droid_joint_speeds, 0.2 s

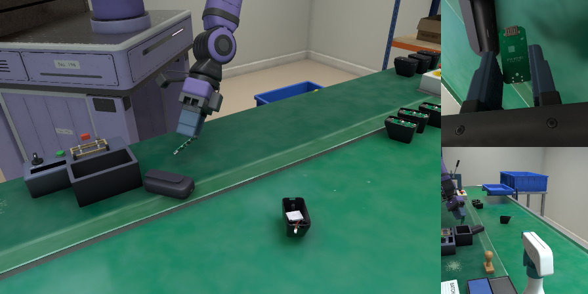R joints 8 64 -37 113 -68 5 42, 617 -508 73, -18 -59 -79, -8 81 -59, 29. Camera 878 -1100 413, -26 82 -51, 96 28 -5

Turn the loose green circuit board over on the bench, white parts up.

[-0.47, 0.35, -0.73, 0.21, 0.91, -1.11, 0.94, 0.76]
